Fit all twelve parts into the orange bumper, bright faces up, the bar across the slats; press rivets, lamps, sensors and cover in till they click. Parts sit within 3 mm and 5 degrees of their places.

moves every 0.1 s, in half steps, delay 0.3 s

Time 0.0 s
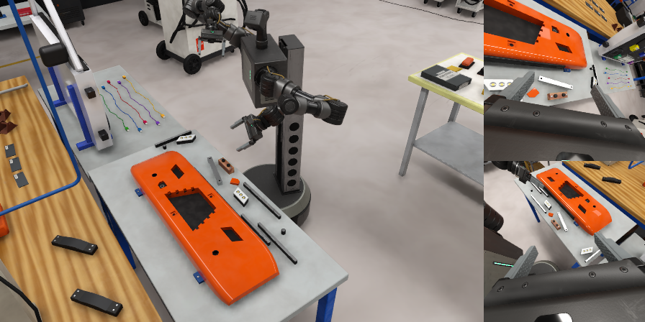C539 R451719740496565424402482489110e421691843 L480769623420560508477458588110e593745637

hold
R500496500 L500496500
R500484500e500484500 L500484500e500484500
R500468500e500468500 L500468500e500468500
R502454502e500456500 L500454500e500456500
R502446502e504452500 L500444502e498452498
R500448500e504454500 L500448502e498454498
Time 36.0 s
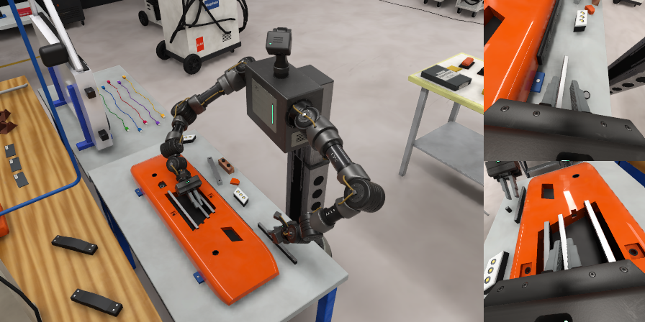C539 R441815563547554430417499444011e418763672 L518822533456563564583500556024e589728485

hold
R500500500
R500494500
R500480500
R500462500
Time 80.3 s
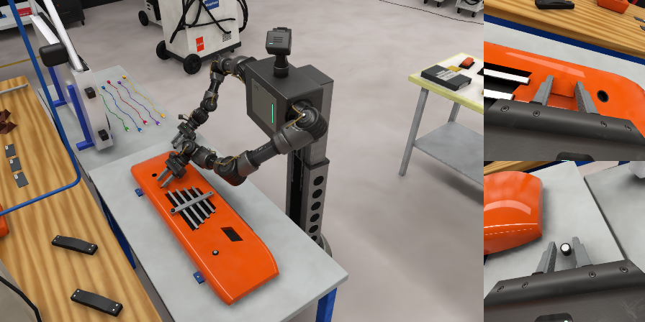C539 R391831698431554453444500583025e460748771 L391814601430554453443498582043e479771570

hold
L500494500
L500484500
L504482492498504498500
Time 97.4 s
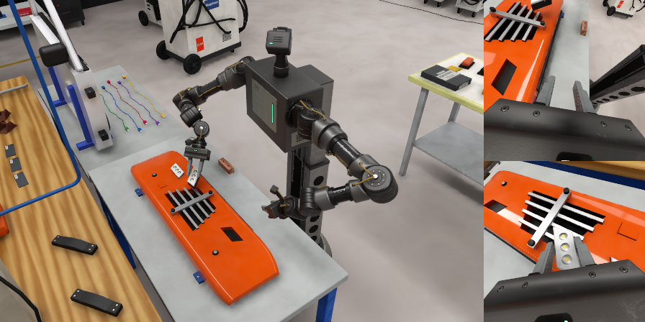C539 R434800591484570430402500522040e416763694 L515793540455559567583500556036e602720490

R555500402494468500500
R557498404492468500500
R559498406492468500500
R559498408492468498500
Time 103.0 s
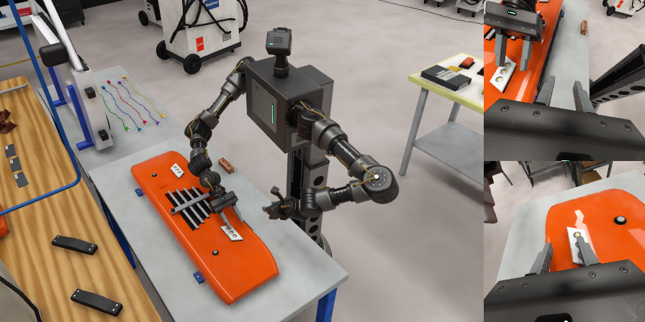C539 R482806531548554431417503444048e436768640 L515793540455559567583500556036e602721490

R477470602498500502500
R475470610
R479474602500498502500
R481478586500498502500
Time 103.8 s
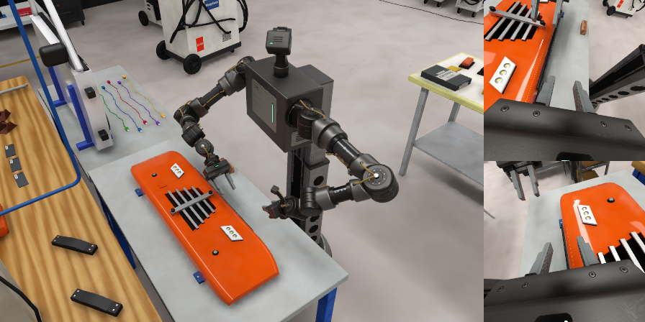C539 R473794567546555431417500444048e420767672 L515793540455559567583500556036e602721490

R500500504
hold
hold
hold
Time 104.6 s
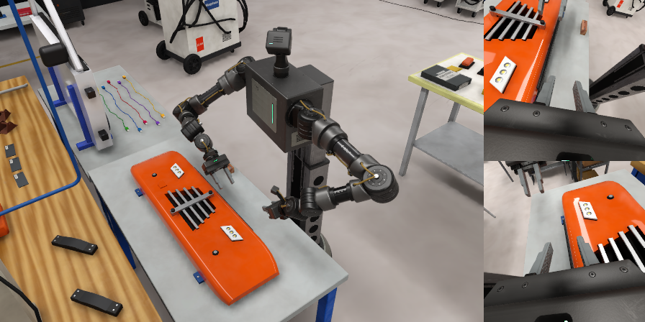C539 R472793571546555431417500444048e419766676 L515793540455559567583500556036e602721490

hold
hold
hold
hold
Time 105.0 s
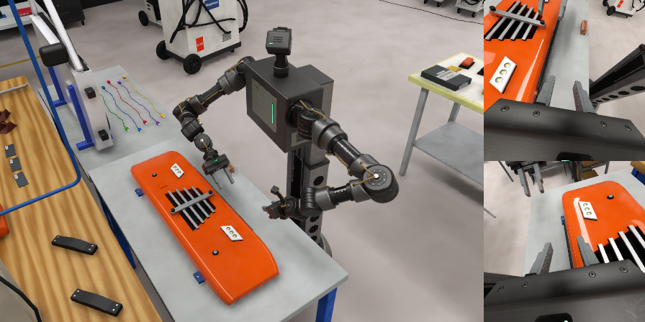C539 R472793571546555431417500444048e419766676 L515793540455559567583500556036e602721490

hold
hold
hold
hold
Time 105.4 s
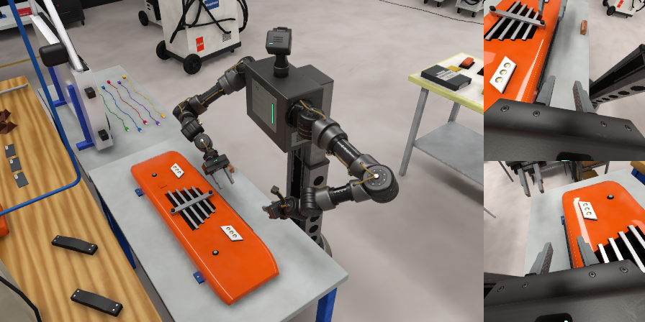C539 R472793571546555431417500444048e419766676 L515793540455559567583500556036e602721490

done
